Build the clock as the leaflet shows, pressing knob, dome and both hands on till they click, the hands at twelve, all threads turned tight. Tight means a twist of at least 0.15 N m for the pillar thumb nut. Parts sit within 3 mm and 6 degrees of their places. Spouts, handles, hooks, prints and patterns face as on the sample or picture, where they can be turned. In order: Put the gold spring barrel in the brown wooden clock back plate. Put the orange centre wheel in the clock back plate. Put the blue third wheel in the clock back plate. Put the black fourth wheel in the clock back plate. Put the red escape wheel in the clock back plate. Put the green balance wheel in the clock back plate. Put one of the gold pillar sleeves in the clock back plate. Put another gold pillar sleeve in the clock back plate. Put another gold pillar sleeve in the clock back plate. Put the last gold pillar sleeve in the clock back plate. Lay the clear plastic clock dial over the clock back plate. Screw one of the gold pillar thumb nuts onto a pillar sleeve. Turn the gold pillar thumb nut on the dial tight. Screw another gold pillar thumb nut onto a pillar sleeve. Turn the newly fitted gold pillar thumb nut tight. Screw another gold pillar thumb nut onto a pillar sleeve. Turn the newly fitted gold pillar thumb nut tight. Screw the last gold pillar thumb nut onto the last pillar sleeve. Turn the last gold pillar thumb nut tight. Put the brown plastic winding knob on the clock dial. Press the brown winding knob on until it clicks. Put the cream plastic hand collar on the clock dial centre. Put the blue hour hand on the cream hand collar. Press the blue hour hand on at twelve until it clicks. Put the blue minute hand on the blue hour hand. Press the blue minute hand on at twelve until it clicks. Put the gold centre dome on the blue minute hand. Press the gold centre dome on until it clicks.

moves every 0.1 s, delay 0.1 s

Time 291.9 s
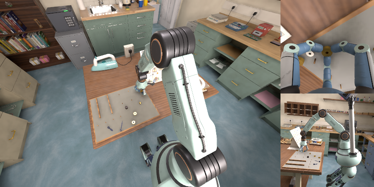C556 R503665373500600500439500421021t500481632i515509632m484509632e523537319 E476555

R500499500i493496496m507496496
R500495500
R502490501
R513485504
R526481507
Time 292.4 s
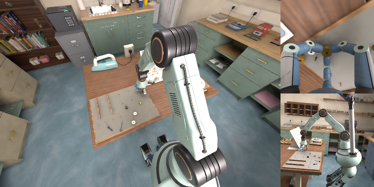C556 R505662373500600500439500421019t500481632i514508632m484508632e524536318 E476555

R540481512500501500500
R551483516
R557485517500501500500
R558486517500502499500
R557487517
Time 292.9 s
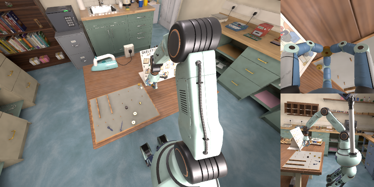C556 R533652381499600500437500422019t500481632i514508632m484508632e538531317 E476555

R557488518500502499500
R558489518
R557490517500502500500
R558491517
R557492517500502499500
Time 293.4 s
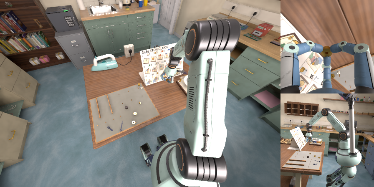C556 R562646390499600500435499424019t500481632i514508632m484508632e549533320 E476555

R556492518500502499500
R557492518500502499500
R558493518500502499500
R559493518500502499500
R558494518
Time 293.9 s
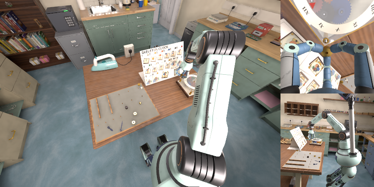C556 R593642399500600500432500427019t500481632i514508632m484508632e564541325 E476555

R559496518500502500500
R558498518
R556500517501501499500
R544506514501501499500
R530511510
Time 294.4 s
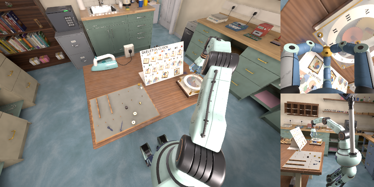C556 R624641408500600499430499428019t500481632i515508632m485508632e583563332 E476555

R515509506
hold
hold
hold
R499500501
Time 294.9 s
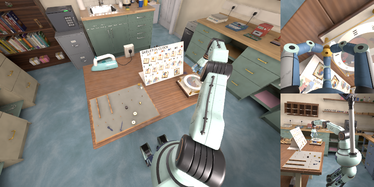C556 R630644410500600500430500428019t500481632i515508632m485508632e589576334 E476555

R498500502
R497502501
R497504501
R498504501
R500504500
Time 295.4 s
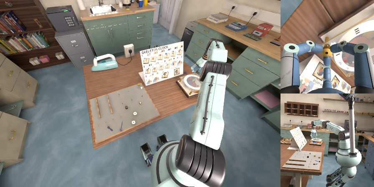C556 R629645410500600500430500428019t500481632i515508632m485508632e588576334 E476555

hold
hold
Ri493498497m507496496
hold
R500500500
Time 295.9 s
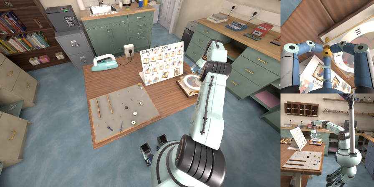C556 R629646410500600500430500428019t500481632i514508632m485508632e588576334 E476555

R500502501
R500504501
hold
hold
R499501501500510500500
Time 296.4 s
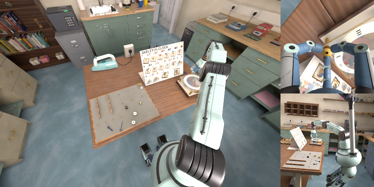C555 R629646411500600500430500428019t500481632i515508633m485508632e588577334 E476555

R499501501500522500500
R500501501500537500500
R500501501501550500500
R500501501501556500500
R500501501500559500500t500503499i492498495m506496496
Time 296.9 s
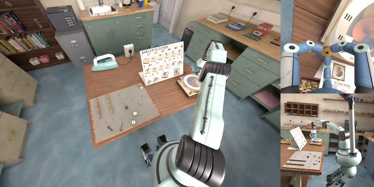C555 R629646411500600500401500483019t500481632i515508633m485509632e588577334 E476555

R500501501500558500500
R500501501500557499500
R500501501500557499500
R500501500501559500500
R500501500501558500500
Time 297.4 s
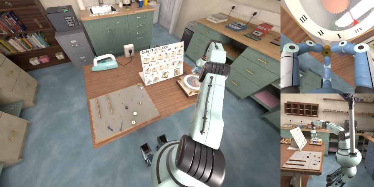C555 R629647411500600500439500579019t500481632i515508632m485508631e588578334 E476555

R500501500500557500500
R500500500500557500500
R500500500501557500500
R500501500501558500500
R500500500500557500500
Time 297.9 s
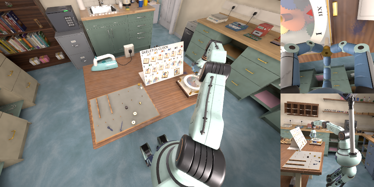C556 R629647411500600500541500591019t500481632i515508632m485509632e588577334 E476555

R500500500500557500500
R500500500501556500500
R500500500501557499500
R500500500501557499500m506495496
R499500500501557500500
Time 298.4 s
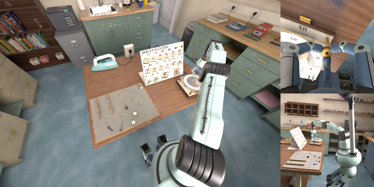C556 R629647411500600500600500508019t500481632i515508632m485509632e588578334 E476555

R499500500501558500500
R499500500500557500500
R499500500500558500500
R499500500500558499500
R499500501501558499500
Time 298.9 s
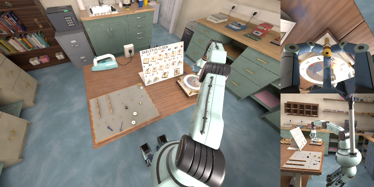C556 R629647411500600500554500416019t500481632i515508632m485509632e589578334 E476555

R499500501501558499500
R499500501501553500500
R499500501500533500500
hold
hold
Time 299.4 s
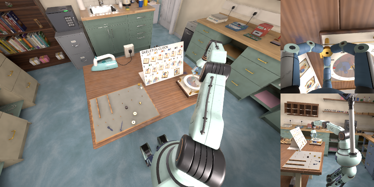C555 R629647411500600500473500404019t500482632i515508632m485509631e588578334 E476555

hold
R499500501500497500500t500501499i496499498m503497498
R499500501500491500500t500501500i499500500m501500500
R499500501500478500500t500498500i502501500m498501500
R499500501500464500500t500496500i503501500m497502500
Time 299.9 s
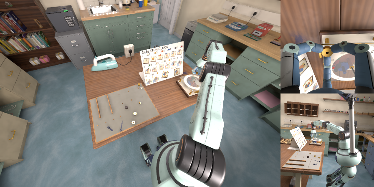C555 R629647411500600500488500401021t500481632i516510633m484509632e588578334 E476555

R500500500500454500500
R500500500499447500500t500499500
R500500500499444500500
R500501500500444500500i501500500
R500500500500445501500i501501500
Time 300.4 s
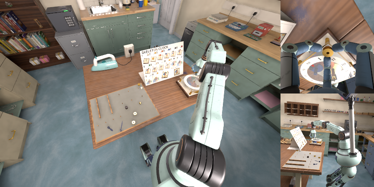C556 R629647411500600500568500427026t500478632i518510632m482511632e588578334 E476555

R500500500499444500500t500499500
R501500500499444500500m499501501
R500500500500445501500t500499501
R500500500500445501500
R500500500499445500500
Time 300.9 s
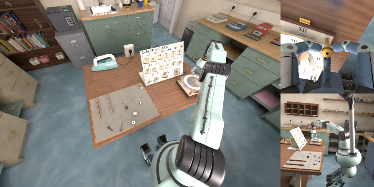C556 R629647411500600500597500523028t500477632i519511633m481511633e588577334 E476555

R500500500499444500500
R500500500500445500500
R500500500500444500500
R500500499499444500500
R500500500499444500500
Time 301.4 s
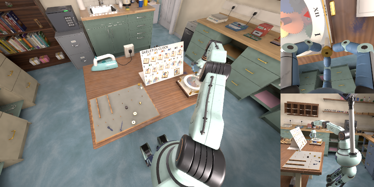C555 R629647411500600500529500596029t500477633i519511633m481511633e588577334 E476555

R500500500499445501500
R500500500499444501500
R500500500500444500500
R500499500500445500500
R500500500499444500500
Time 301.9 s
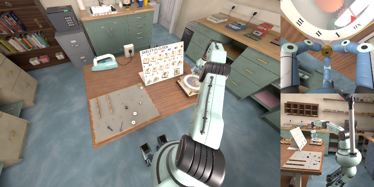C556 R629647411500600500431500572029t500477633i519511633m481511633e588578334 E476555

R500501500499445500500
R500500500500444500500
R500499500500445500500
R500500500499444500500
R500501500499444500500
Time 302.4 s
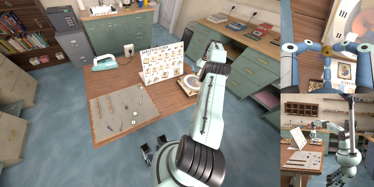C555 R629647411500600500403500477029t500477633i519511633m481511633e588577334 E476555

R500501500499448501500
R500499500500468501500
R500500500
hold
hold
